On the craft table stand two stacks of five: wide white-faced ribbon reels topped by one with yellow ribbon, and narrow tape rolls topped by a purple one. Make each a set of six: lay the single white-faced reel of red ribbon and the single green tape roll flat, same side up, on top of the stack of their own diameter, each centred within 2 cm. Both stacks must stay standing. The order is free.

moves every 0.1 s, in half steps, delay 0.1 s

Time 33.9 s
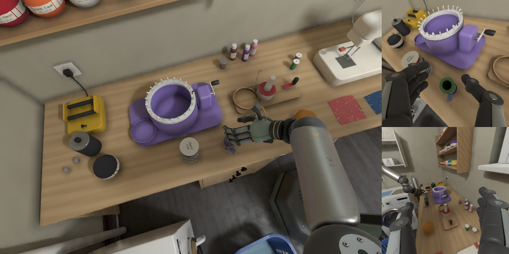C567 R675593380400507503503502600126t500425645i523574647m500574647r477574647e775635329 L527659316433565536565527571067t500542645i523459646m500458647r477457646e540571230

L500444498
L500458498
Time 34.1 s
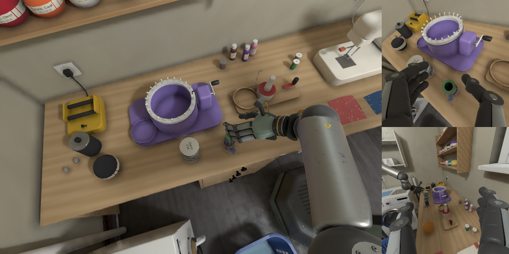C567 R675593380400507503503502600126t500425645i523574647m500574647r477574647e775635329 L527654316433565536565527571067t500543645i523459647m500458647r477458646e540570230

L500470496
L502484496
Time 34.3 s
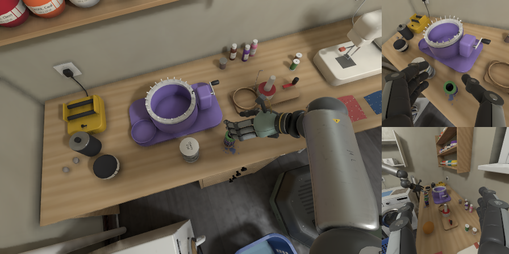C567 R675593380400507503503502600126t500425645i523574647m500574647r477574647e775635329 L526650316433565536565527571067t500543645i523459647m500458647r477458646e540569230

L502494498
hold
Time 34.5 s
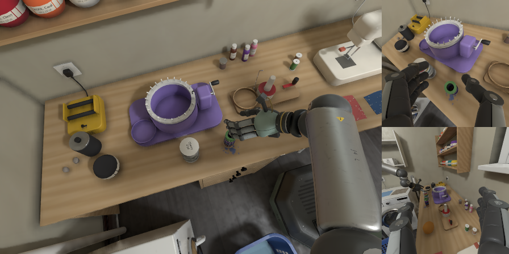C567 R675593380400507503503502600126t500425645i523574647m500574647r477574647e775635329 L527649316433565536565527571067t500543645i523459647m500458647r477458646e540569229

hold
hold
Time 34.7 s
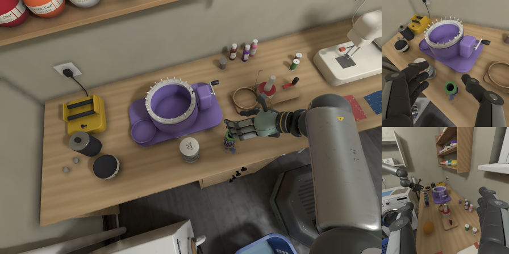C567 R675593380400507503503502600126t500425645i523574647m500574647r477574647e775635329 L526649316433565536565527571067t500543645i523459647m500458647r477458646e540569230

hold
hold
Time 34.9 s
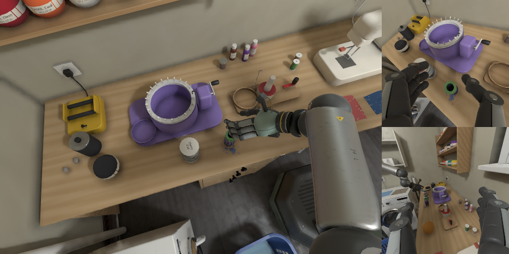C567 R675593380400507503503502600126t500425645i523574647m500574647r477574647e775635329 L526649316433565536564527571067t500543645i523459647m500458647r477458646e540569230

hold
hold
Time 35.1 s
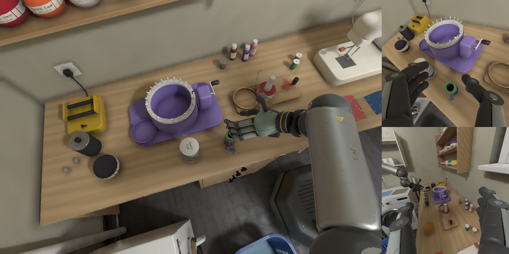C567 R675593380400507503503502600126t500425645i523574647m500574647r477574647e775635329 L526649316433565536564527571067t500543645i523459647m500458647r477458646e540569230

hold
hold
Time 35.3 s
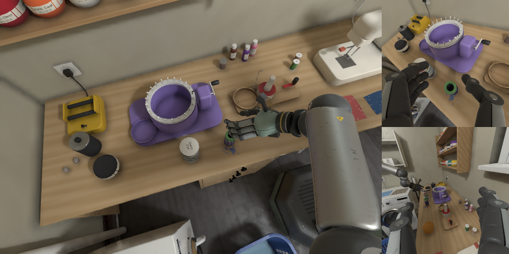C567 R675593380400507503503502600126t500425645i523574647m500574647r477574647e775635329 L526649316433565536564527571067t500543645i523459647m500458647r477458646e540569230

done
